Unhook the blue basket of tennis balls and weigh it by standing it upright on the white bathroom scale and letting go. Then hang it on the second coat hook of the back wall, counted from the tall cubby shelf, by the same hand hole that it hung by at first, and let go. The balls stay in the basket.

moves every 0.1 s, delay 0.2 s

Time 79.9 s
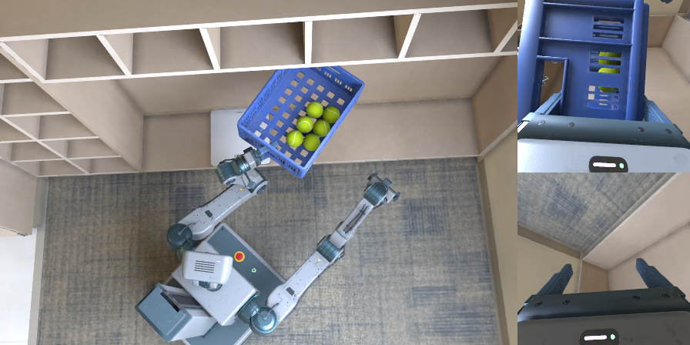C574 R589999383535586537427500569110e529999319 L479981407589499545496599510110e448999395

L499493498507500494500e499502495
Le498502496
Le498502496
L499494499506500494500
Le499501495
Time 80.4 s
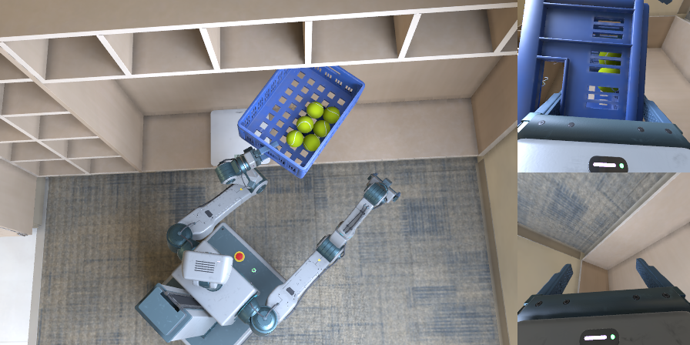C574 R589999383535586537427500569110e529999319 L479981407589499545496599510110e448999395

Le499501496
Le498501496
Le499501496
Le500500495
Le499500495
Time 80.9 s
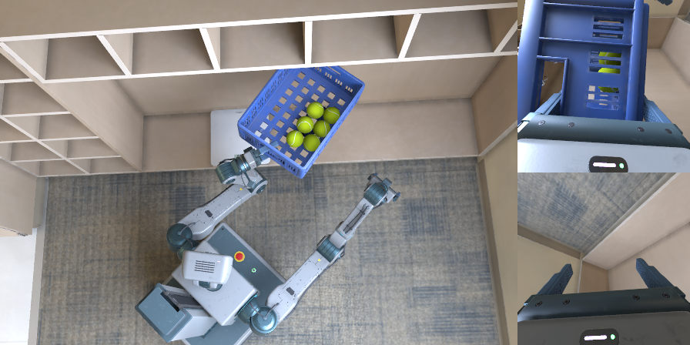C574 R589999383535586537427500569110e529999319 L479981407589499545496600509110e448999395

Le499500496
Le498500496
Le499500495
Le500500495
L499496498
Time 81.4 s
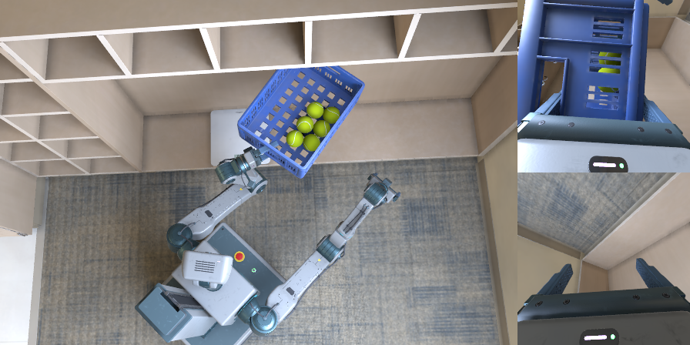C574 R589999383535586537427500569110e529999319 L479981407589499546496600509110e448999394

hold
E501507
E504530
E509562
E515594
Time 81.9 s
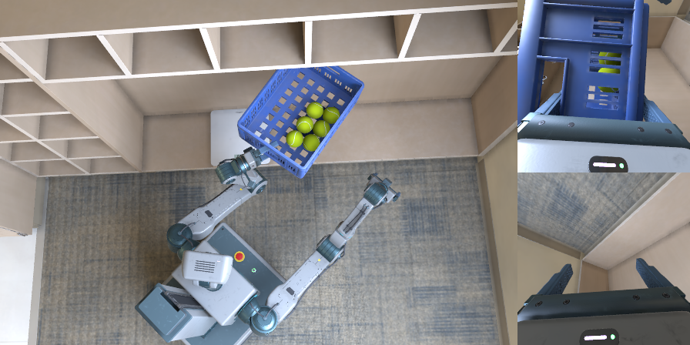C574 R589999383535586537427500569110e529999319 L479982407589499546496600509110e448999394

E518614
E518614
E515595
E510560
L500493498
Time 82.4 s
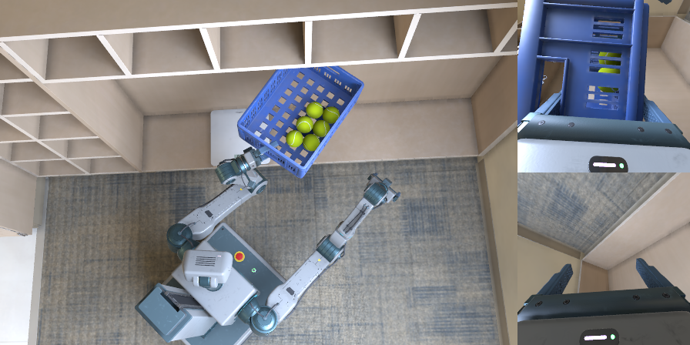C574 R589999383535586537427500569110e529999319 L479982407589499546497600509110e448999394

hold
hold
hold
hold
hold
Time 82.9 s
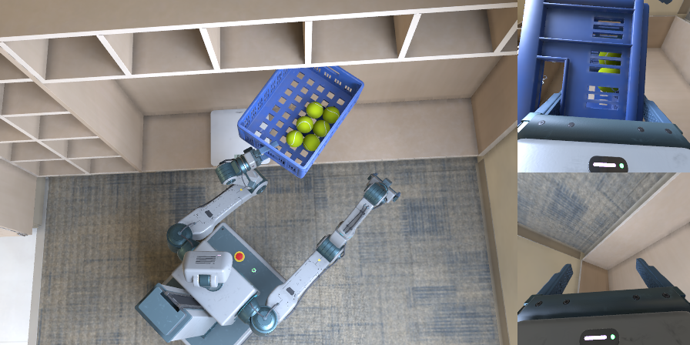C574 R589999383535586537427500569110e529999319 L479982407589499546497600509110e448999394

hold
hold
R499498499 L499493498
hold
hold
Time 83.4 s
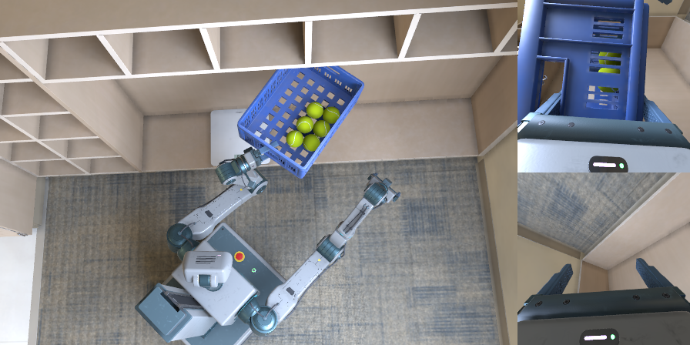C574 R589999383535586537427500569110e529999319 L479982407589499545497600509110e448999394

hold
hold
Le497501497
Le498501497
Le498500496
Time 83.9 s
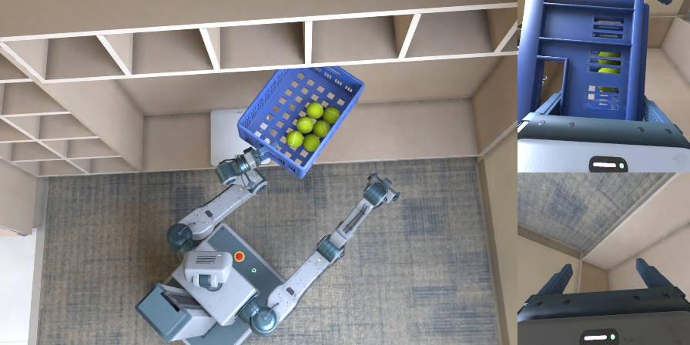C574 R589999383535586537427500569110e529999319 L479982407589499545497600509110e447999395

Le498500496
Le497501497
Le497501497
Le498501496
Le498500496
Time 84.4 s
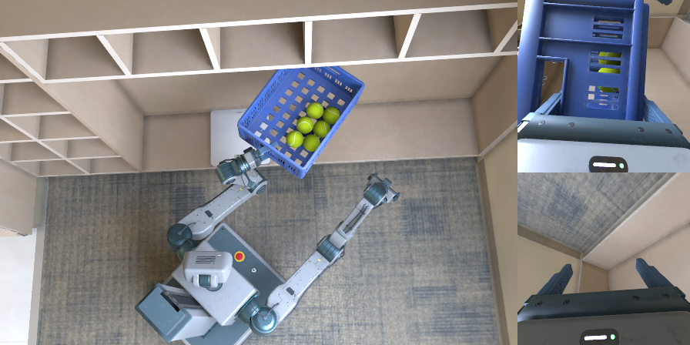C574 R589999383535586537427500569110e529999319 L479982407589499545497600509110e447999395

Le498500496
Le497501497
Le498501496
Le498501496
Le498501496
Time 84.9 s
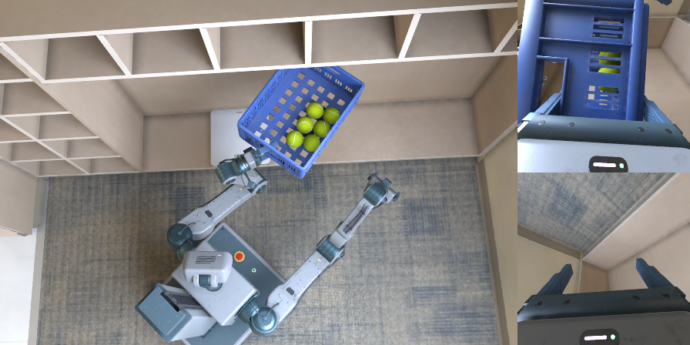C574 R589999383535586537427500569110e529999319 L479982407589499546497600509110e447999394

Le497501497
Le497501497
Le498501496
Le498501496
Le498501496
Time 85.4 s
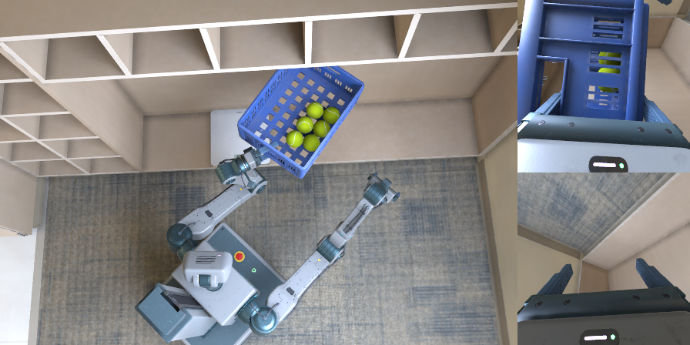C574 R589999383535586537427500569110e529999319 L479982407589499546496600509110e448999394

Le497501497
L499496499
hold
L499496498
L499499498
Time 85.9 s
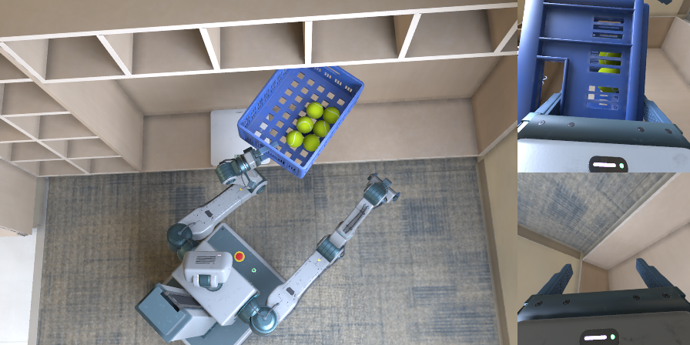C574 R589999383535586537427500569110e529999319 L479982407589499546497600509110e448999394

L499505498
L499517499
L500527499505500494500
L500533499
L500536499
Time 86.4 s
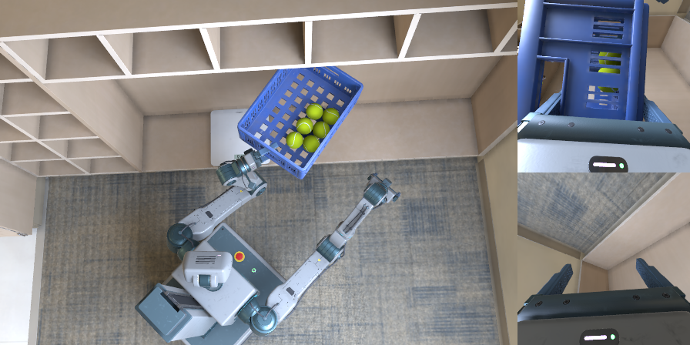C574 R589999383535586537427500569110e529999319 L479989407589498546497600509110e447999392

L499537499506500494500
L499537499506500493500
L500535499
L500533499
L499526499
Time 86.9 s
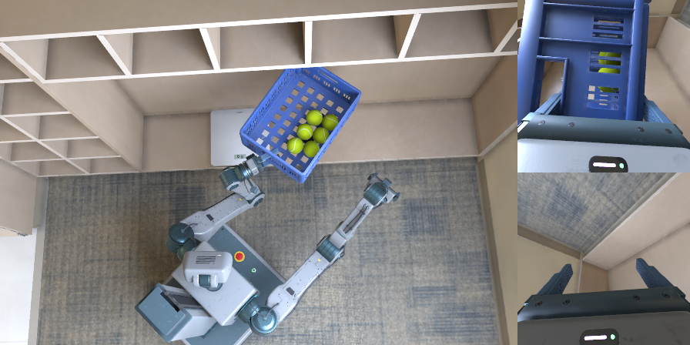C574 R589999383535586537427500569110e529999319 L479999407589496546499600509110e441999384

L499517499506500494500
L499506498
hold
hold
hold
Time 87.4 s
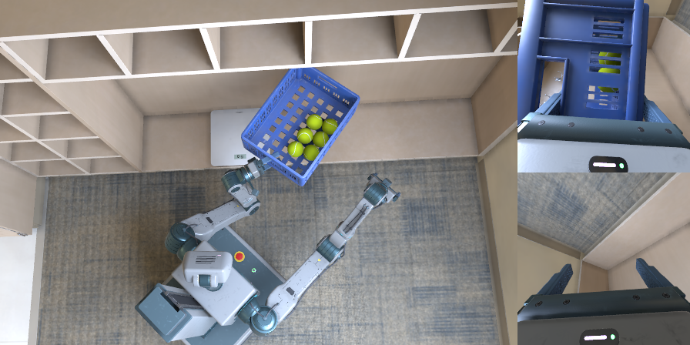C574 R589999383535586537427500569110e529999319 L479999407589496546500600508110e437999378

L500492499
hold
hold
hold
L500490498
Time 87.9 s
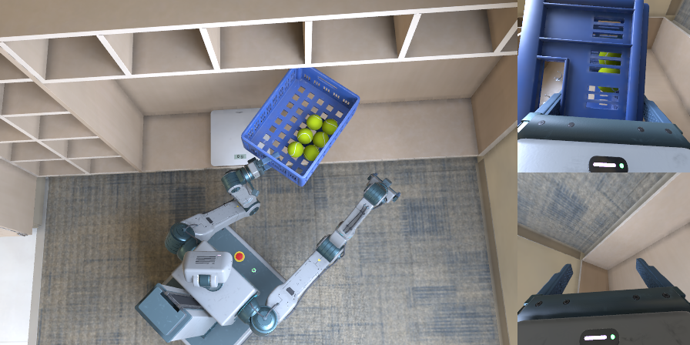C574 R589999383535586537427500569110e529999319 L479999407589497546499600508110e437999378

L500489498
L500489498
hold
hold
hold
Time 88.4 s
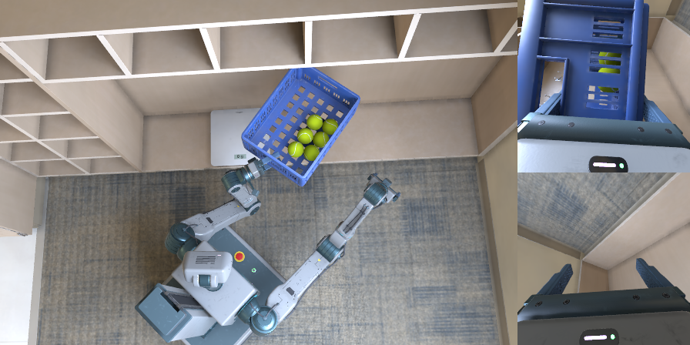C574 R589999383535586537427500569110e529999319 L479999407589497546500600508110e437999378

L499491499
R499494499 L499489499
R499490499 L499485499
R499485499 L499481498e501487499
R499483499 L500478498e500485497
R499482499 L500478498e497486494
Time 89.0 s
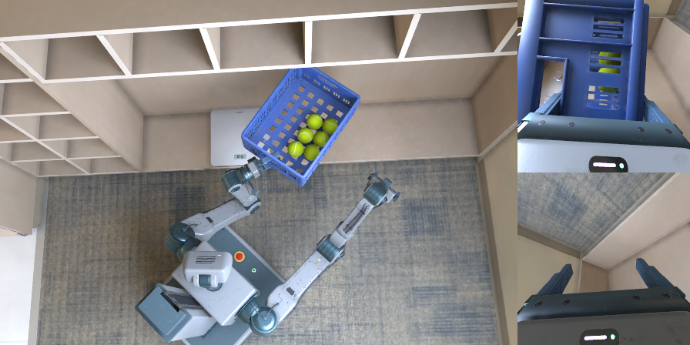C574 R589999383535586537427500569110e529999320 L479999407589497546499600508110e439999380

R499482499 L500478499e494488493
R500483499 L499480499e493488493
R500483499 L499479499e495486493
R500483499 L499478498e495486492
R499482499 L500477498e493487493
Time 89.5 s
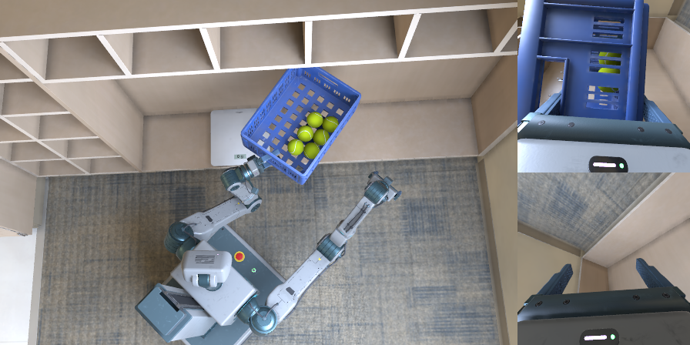C574 R589999383535586537427500569110e529999320 L479999407589498546498600507110e440999380

R499482499 L499478499e493487493
R499481499 L499477499e494485493
R499480499 L499476499e495484492
R499480499 L499476498e494485493
R499480499 L499477499e493486494
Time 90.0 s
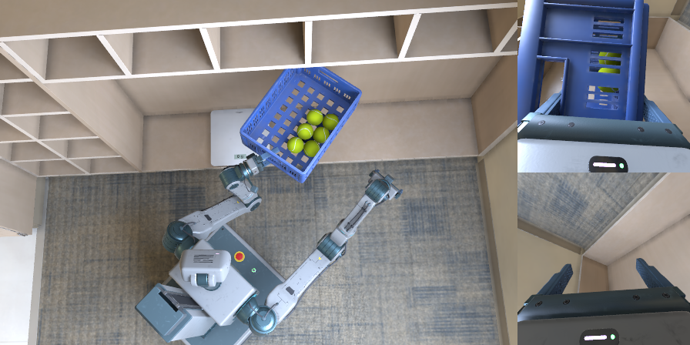C574 R589999383535586537427500569110e529999320 L479999407589498546499600508110e440999380

R499480499 L499477499e494485494
R499480499 L499476499e495484492
R499480499 L500475498e495484492
R499480499 L499476498e493485493
R499480499 L499477499e494485494
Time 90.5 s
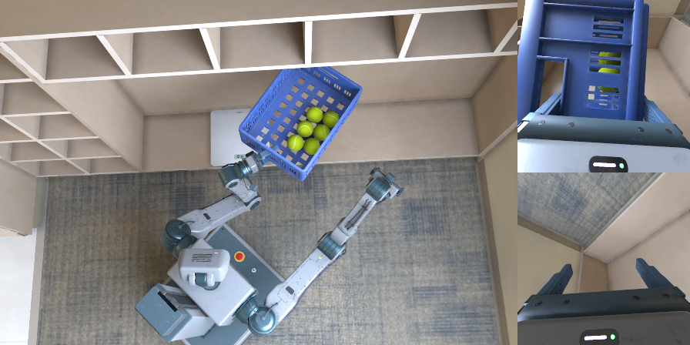C574 R589999383535586537427500569110e529999320 L479993407589497546499600508110e439999380

R499480499 L499477499e495485493
R499481498 L499477498e495486492
R499481498 L500477498e493486493
R499482499 L499478499e493487494
R500482499 L499478499e494486493
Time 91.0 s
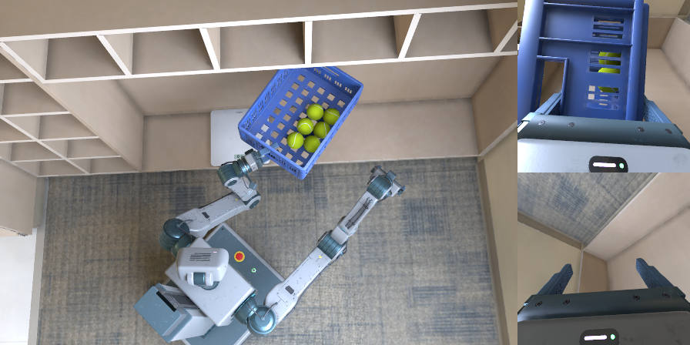C574 R589999383535586537427500569110e529999320 L479986407589497545499600508110e439999380

R499481499 L499476499e495485492
R499479499 L499475498e494485493
R499479499 L499476498e493485494
R499479499 L499476499e494484494
R499480498 L499477499e495485492
